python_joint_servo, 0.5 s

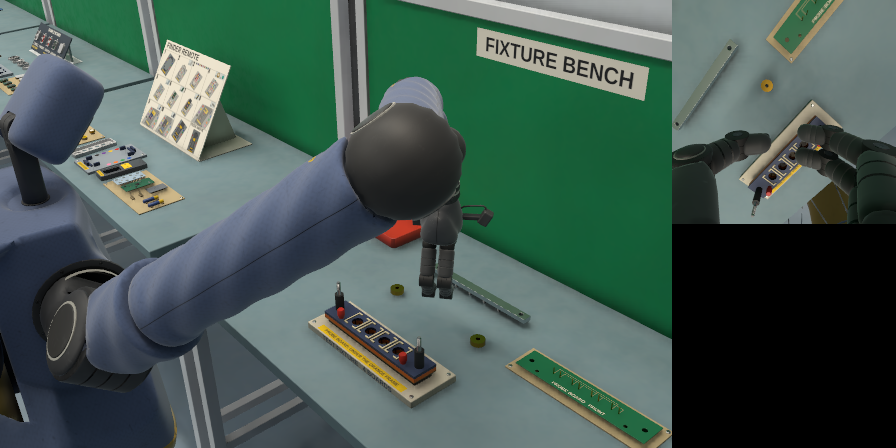R joints 143 42 -130 119 -71 31 -66, 653 -272 164, 2 0 -100, -71 -70 -1, 28, tips 0 -26 158, 15 25 160, -15 25 160. Torso joints 465. Base. Camera -38 -1177 927, 41 77 -49, 87 -50 -5
arm.servo_j([2.497, 0.727, -2.275, 2.071, -1.237, 0.542, -1.152])
arm.gripper.move(0.028)
arm.move_thumb(0.000, -0.026, 0.158)
arm.move_index(0.015, 0.025, 0.160)
arm.move_middle(-0.015, 0.025, 0.160)
torso.move(0.465)
base.move(0.000, 0.000, 0.000)

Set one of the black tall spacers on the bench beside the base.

arm.servo_j([2.586, 0.829, -2.306, 2.198, -1.286, 0.548, -1.372])
arm.move_thumb(0.000, -0.027, 0.158)
arm.move_index(0.015, 0.024, 0.160)
arm.move_middle(-0.015, 0.024, 0.160)
